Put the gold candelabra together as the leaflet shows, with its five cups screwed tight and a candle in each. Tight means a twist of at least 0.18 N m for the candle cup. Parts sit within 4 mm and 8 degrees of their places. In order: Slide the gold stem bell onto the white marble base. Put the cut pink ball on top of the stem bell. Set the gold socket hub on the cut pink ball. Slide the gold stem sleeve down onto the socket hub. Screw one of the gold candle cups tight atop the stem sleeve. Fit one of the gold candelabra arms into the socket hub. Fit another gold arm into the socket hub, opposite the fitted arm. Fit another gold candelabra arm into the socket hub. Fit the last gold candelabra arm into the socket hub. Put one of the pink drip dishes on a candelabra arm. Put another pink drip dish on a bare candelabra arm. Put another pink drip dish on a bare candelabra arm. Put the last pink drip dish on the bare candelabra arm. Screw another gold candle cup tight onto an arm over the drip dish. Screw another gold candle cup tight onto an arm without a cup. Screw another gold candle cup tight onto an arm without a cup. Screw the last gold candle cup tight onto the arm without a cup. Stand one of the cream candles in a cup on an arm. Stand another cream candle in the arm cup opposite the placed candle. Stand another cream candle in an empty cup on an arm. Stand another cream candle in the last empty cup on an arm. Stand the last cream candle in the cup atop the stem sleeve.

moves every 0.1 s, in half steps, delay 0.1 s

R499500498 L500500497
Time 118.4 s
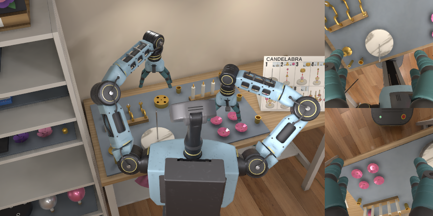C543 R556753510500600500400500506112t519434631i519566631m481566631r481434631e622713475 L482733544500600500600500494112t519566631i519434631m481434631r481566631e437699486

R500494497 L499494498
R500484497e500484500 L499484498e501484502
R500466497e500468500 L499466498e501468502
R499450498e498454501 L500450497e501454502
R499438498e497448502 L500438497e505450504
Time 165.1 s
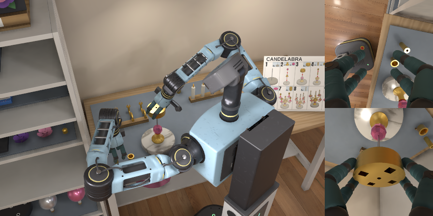C543 R483759529465590527440500420070t519457631i519544631m481544632r481456632e562695559 L439776478501600500453501588044t518530631i519470631m481470631r481530631e441718401

Ri501468495m501467495r501532495
Ri501468495m501467495r501532495
Ri501468495m501467495r501532495
Ri501468495m501467495r501532495
R502500499t499520498i501468495m501467495r501532495
Ri501468495m501467495r501532495
R503500498i501468495m501467495r501532495
Ri501468495m501467495r501532495
Ri501468495m501467495r501532495
R506500498i501468495m501467495r501532495
Ri501468495m501467495r501533495
R506500501i501468495m501467495r501532495
Ri502468495m501467495r502532495
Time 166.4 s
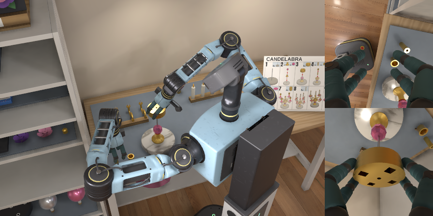C543 R483759529465589527440500420070t519457631i519544631m481544632r481456632e562695559 L439776478501600500453501588044t518530631i519470631m481470631r481530631e441718401

R503500500i502468495m502467495r502532495
R501504502i502468495m502467494r502532495
R502508499i502468495m502467494r502532495
Ri502468495m502467495r502532495
R502504499i502468495m502467495r502532495
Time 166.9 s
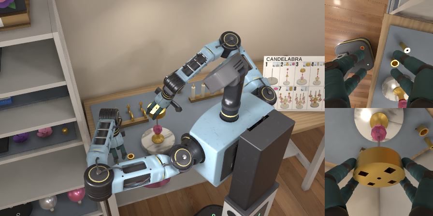C543 R483760529465590527440500420070t519457631i519544631m481544632r481456632e562695560 L439776478501600500453501588044t518530631i519470631m481470631r481530631e441718401

Ri502468495m502467495r502533495
Ri502468495m502467495r502533495
Ri502468495m502467495r502533495
Ri502468495m502467495r502532495
R504508499i502468495m502467495r502532495
R504528499i502468495m502467495r502532495
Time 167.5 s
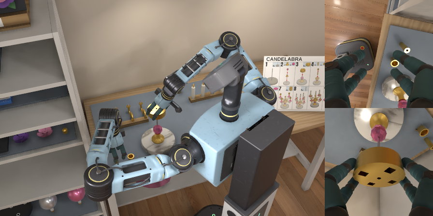C543 R483761529465590527439500420070t519457631i519544631m481544632r481456632e562696560 L439776478501600500453501588044t518530631i519470631m481470631r481530631e441718401

R503552498497498500500i502468495m502467495r502532495
R502568499i502468495m502467495r502533495
R503576498i502468495m502467495r502533495
R503576498i502468495m502467495r502533495e477528500
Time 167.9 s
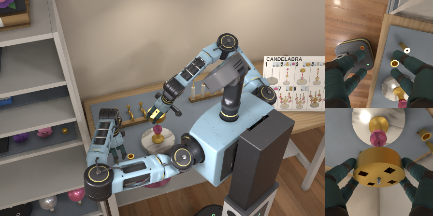C543 R483768529465590526440500420070t519457631i519544631m481544632r481456632e560699561 L439776478501600500453501588044t518530631i519470631m481470631r481530631e441718401

R503566498i502468495m502467495r502533495
R503550498i502468495m502467495r502533495
R503530498i502468495m502467495r502533495
R503514498i502468495m502467495r502533495
